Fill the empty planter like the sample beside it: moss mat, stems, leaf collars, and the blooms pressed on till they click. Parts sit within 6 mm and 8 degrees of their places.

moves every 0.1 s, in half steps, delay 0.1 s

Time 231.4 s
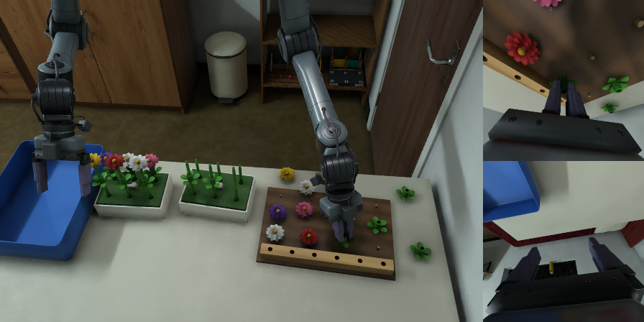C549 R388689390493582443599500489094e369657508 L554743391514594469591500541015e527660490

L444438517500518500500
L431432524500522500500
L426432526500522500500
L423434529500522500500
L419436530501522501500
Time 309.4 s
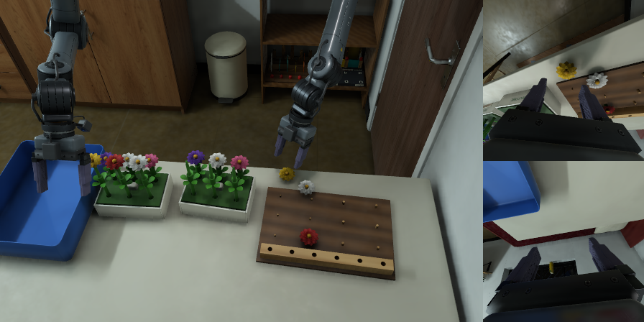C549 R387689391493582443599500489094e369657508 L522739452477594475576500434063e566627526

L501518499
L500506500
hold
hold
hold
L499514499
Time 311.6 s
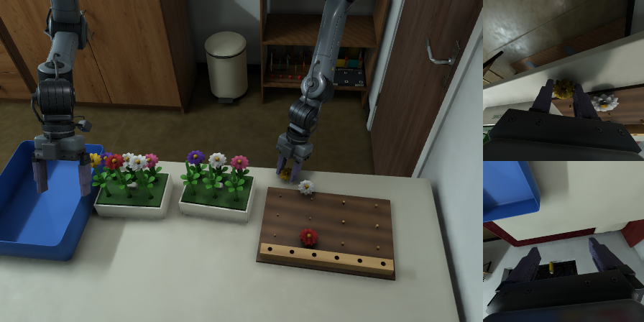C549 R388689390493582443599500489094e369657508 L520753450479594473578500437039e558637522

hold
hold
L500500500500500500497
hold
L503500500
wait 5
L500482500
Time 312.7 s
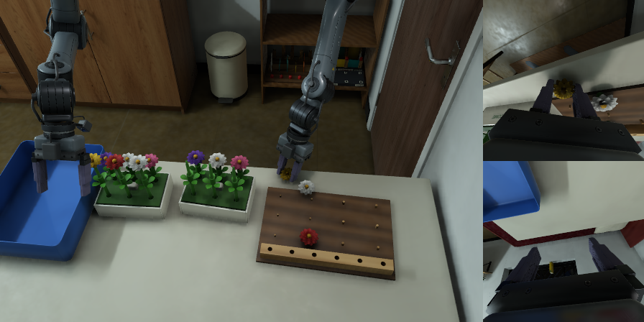C549 R387689390493582443599500489094e369657508 L521753450479594473578500437038e558637522

L497458503
L490436510500498500500
L478422515
L460416513
L445418506500498500500
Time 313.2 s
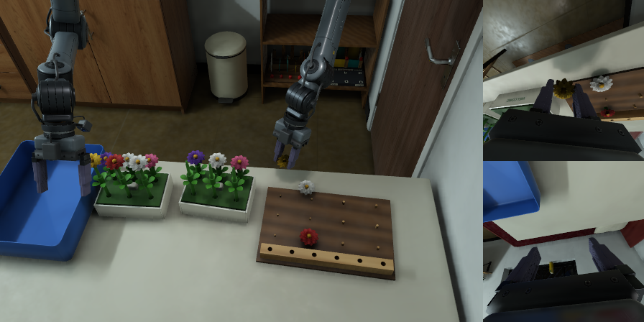C549 R388689391493582443599500489094e369657508 L517738452479594473578500438038e562630527

L432422495
L425428485
L421436478
L420442474500498500500
L417444468
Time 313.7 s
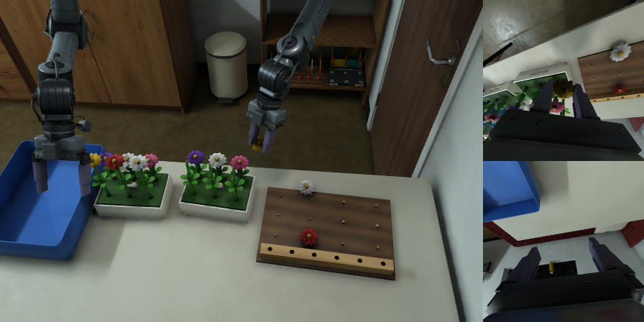C549 R388689391493582443599500489094e369657508 L498718449480594473579500439038e558629532

L416448464
L416452458
L416456458500498500500
L425462461
L433468464
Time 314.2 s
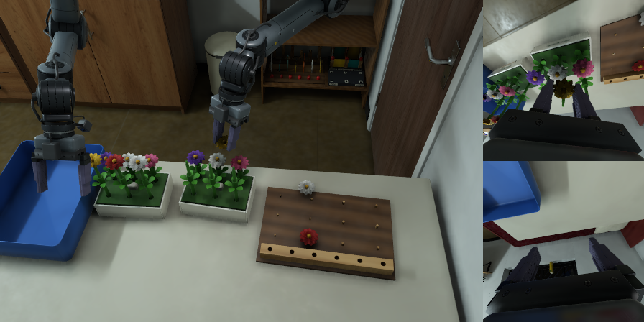C549 R387689390493582443599501489094e368657508 L473703438480594472580499440038e551647510

L432472466501500501500
L427474461
L427476461
L440484463500498500500
L455494476
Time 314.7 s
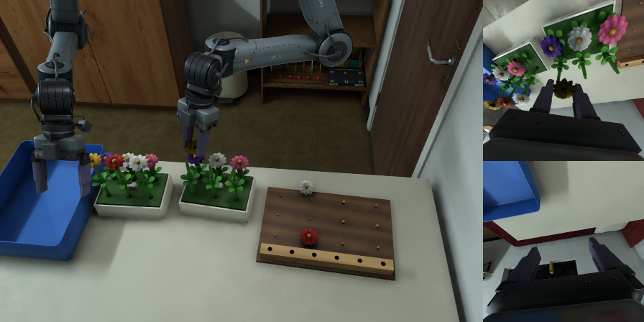C549 R387689390493582443599501489094e368656508 L456697428480594473580500440038e547655480

L478508488
L493514496
L497510500
hold
L501500499
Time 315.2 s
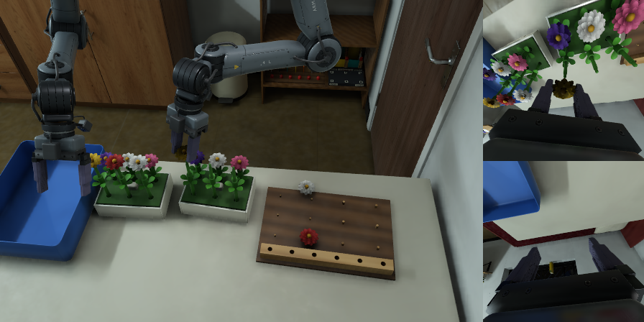C549 R387689390493582443599500489094e369657508 L452699426480594473581500441042e540658478

hold
hold
hold
hold
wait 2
L499510499
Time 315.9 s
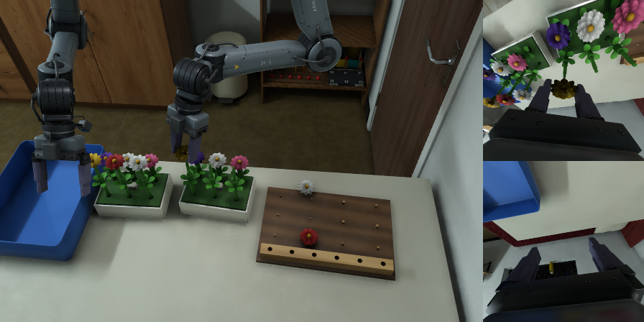C549 R388689390493582443599500489094e369657508 L452699426480594473580500441046e540658478

L499520499
L500522503
L501518501
L501510499
hold
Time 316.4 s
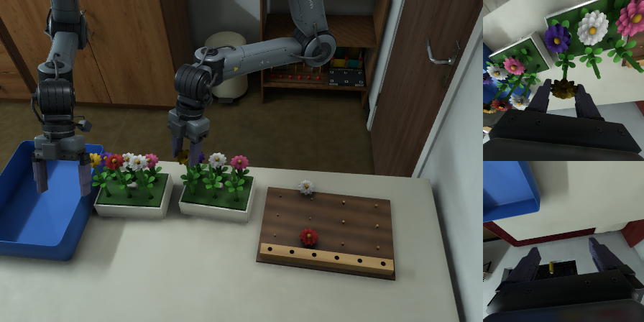C549 R388689391493582443599500489094e369657508 L452703426480594473580500441047e537658484

hold
L501514501
L501526504
L501528507e482502539
L506534506e482502536
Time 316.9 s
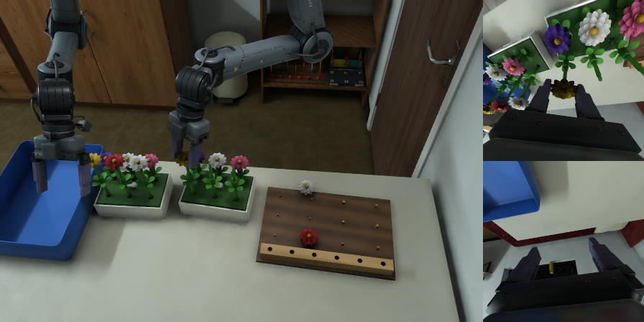C549 R387689390493582443599500489094e369656508 L451705426479594472580500441047e535658488

L505534511
hold
hold
L504534510
L503532509
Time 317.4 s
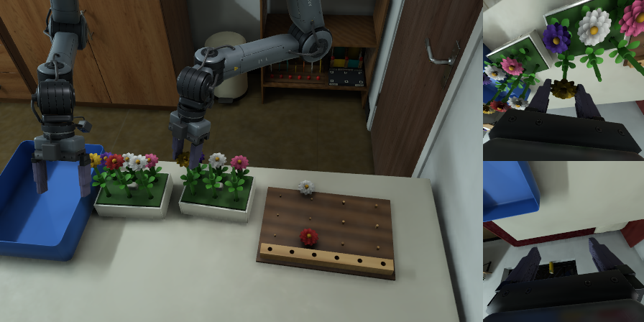C549 R388689390493582443599500489094e369657508 L452705425478593471581500441047e535658490

L503516506
L501502504504500496510
L500500503
L501500499
hold
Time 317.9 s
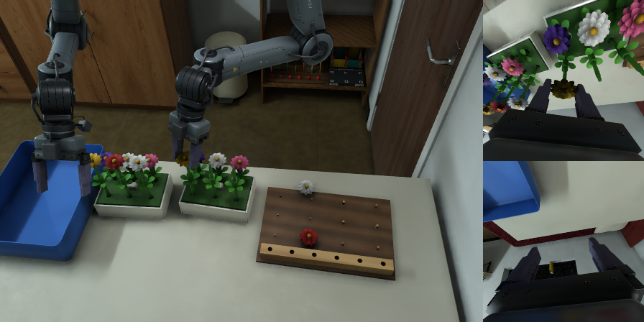C549 R388689390493582443599500489094e369657508 L452705426479594472581500441052e535659488

L500496500
L500480500
L503462500
L515460505499498501500
L536468515499494501500
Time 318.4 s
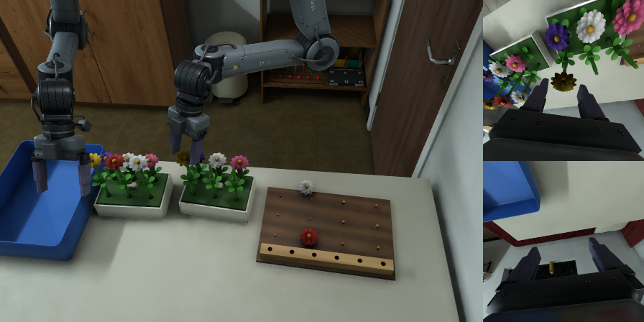C549 R387688390493582443599500489094e369657508 L452699426480594472581500441057e539658480

L564488527499490501500
L584504528497488500500
L579516525499490501500
L568520513497492503500e516474659
L563524514497492500506e510464645
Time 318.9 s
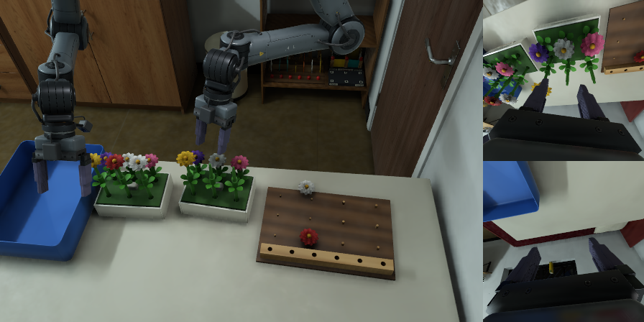C549 R388689390493582443599500489094e369657508 L471698432481593469586500449057e554652488

L572526503497492500500e504454626
L578532501497492500500e497450616
L582538502497492500500e490456595
L589542495499492501500e493466565
L594546485499492501500e505476531
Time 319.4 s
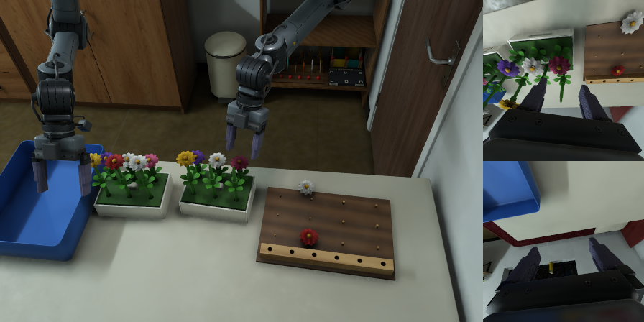C549 R387689391493582443599500489094e369657508 L494708432483592465590500456063e554638524

L593550476499492501500
L587552467499492501500
L582552455499494501500
L578552445497494500500
L571552438497494500500
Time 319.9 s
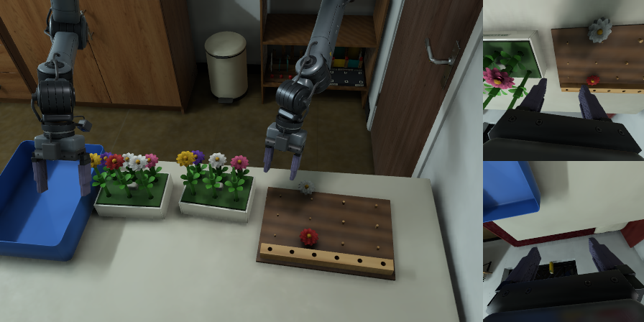C549 R388689391493582443599500489094e369657508 L516721424484591463592500462063e557638522

L561552434499494501500
L553552425499494501500
L543550420
L535550423499496499500
L523546434
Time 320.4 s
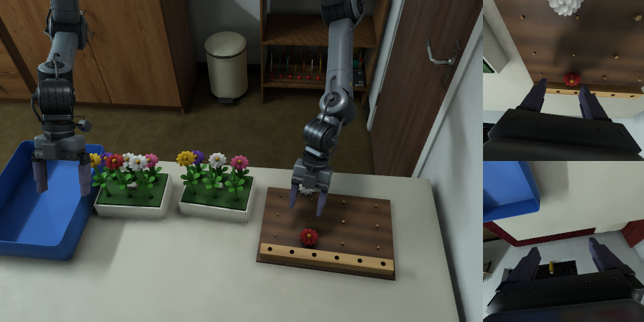C549 R388689390493582443599500489094e369657508 L532737402486591460594500467063e556648501

L508538456500498500500
L502528479
L500514494
hold
hold
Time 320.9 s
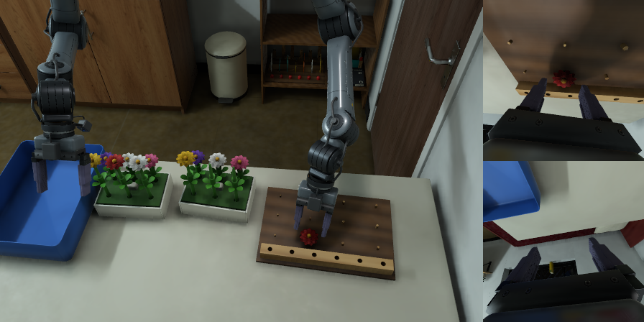C549 R387689391493582443599500489094e369657508 L533743395486591460595500468063e554651494

L500500500
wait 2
L500506500500504500500
L499516499500508500500
L497524494500508500500
L495528491500508500500
L496528493
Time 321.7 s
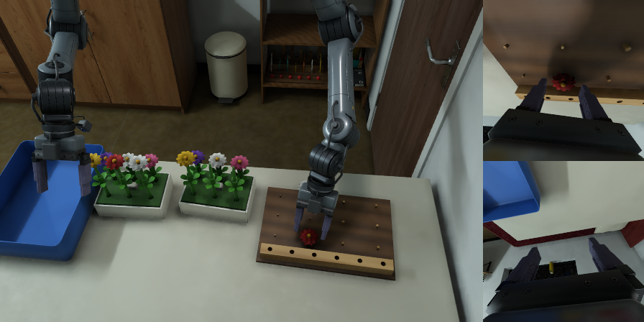C549 R388689391493582443599500489094e369657508 L533746395485591461593500464063e554651492

L497522494
L497512497
L499504499
hold
L500500500500500500472
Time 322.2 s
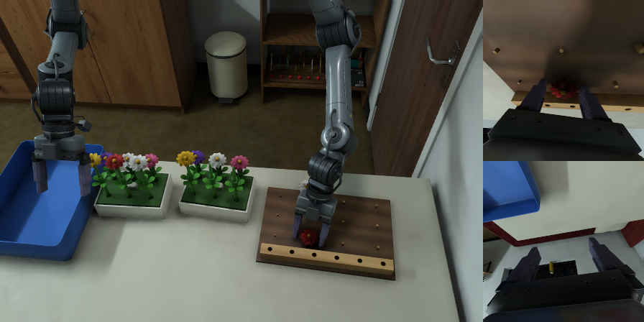C549 R387689390493582443599500489094e369657508 L532751394484591461592500462063e553652488

hold
hold
hold
hold
hold
hold
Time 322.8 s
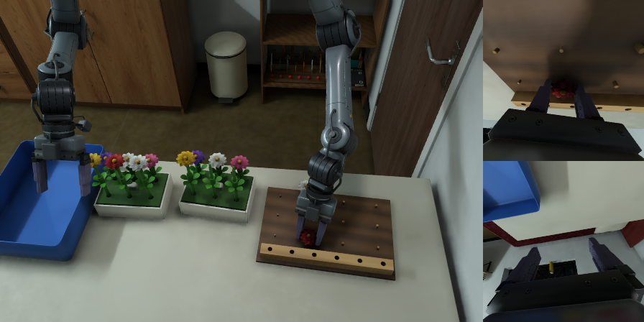C549 R387689390493582443599500489094e369657508 L532751394484591461592500462042e553652488

hold
hold
hold
L500486500
L501470501500502500500
L511466509500506500500
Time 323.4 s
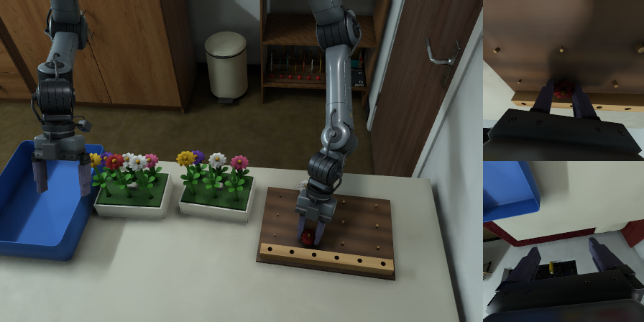C549 R387689390493582443599500489094e369657508 L532750393484591461592500462037e553652489

L524470519500512500500
L539462535500520500500
L551452548500526500500
L557446557500526500500
L552442561500524500500
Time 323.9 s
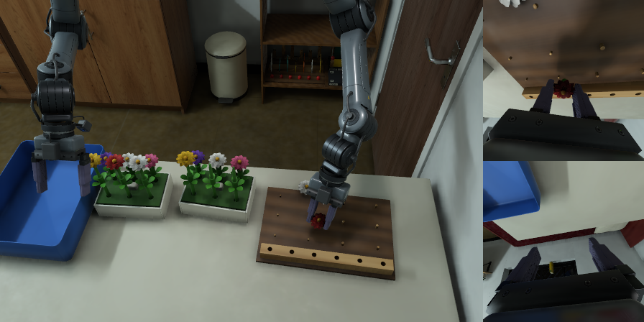C549 R387689390493582443599500489094e369657508 L540739401479591464586500449038e564645495

L545436565501524501500
L534430567501522501500
L512426565500520500500
L487426565500518500500
L458430554500516503500
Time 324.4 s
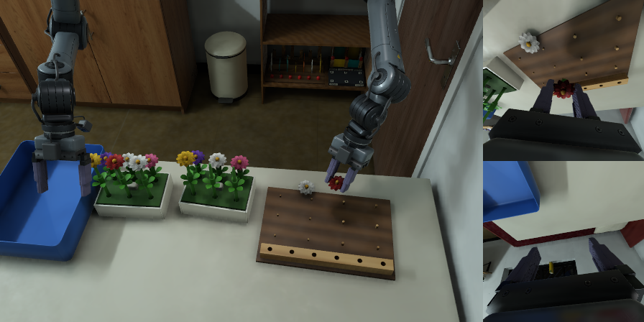C549 R388689390493582443599500489094e369657508 L550721419472591469573500431038e578626508

L437436541499516501500
L419446528500514500500
L406456517500512500500
L401466509500512500500
L398472503501510501500
